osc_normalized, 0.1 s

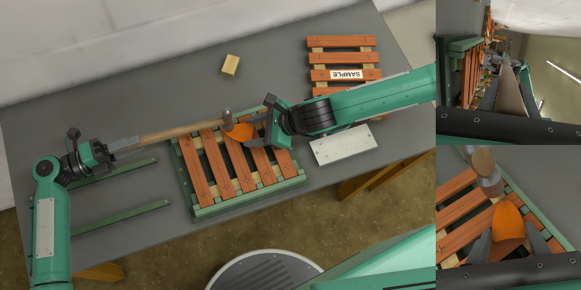R 514 -126 62, 39 54 -75, 82 -57 1, 55. L 587 148 135, -12 -99 7, 3 7 100, 32. Base. Camera 198 131 1060, 30 -16 -94, -45 -89 0

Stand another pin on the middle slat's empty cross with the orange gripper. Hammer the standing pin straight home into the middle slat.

[0.012, 0.000, 0.000, 0.000, 0.000, 0.057, 0.18, 0.000, 0.000, 0.000, 0.000, 0.000, 0.000, 0.99, 0.000, 0.000, 0.000]
